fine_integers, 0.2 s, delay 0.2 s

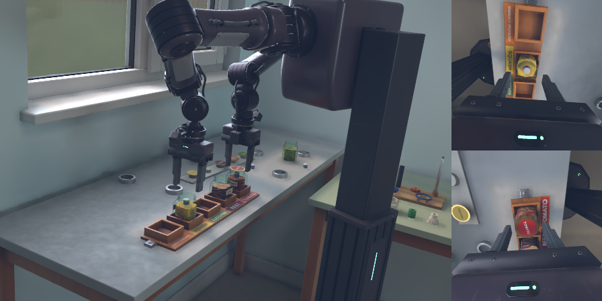R 310 55 921, 0 0 -100, -95 -30 0, 60. L 225 326 940, 1 0 -100, 95 30 1, 61. Base. Camera -722 1136 1421, 68 -67 -29, -68 -73 9
31015,5457,92134,25328,-18585,6,6032,22520,32602,94026,18577,25310,91,6119,0,0,0

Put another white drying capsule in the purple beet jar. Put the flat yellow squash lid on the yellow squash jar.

31102,5264,92769,25338,-18594,20,6032,22624,32516,94673,18574,25311,97,6200,-16,12,4
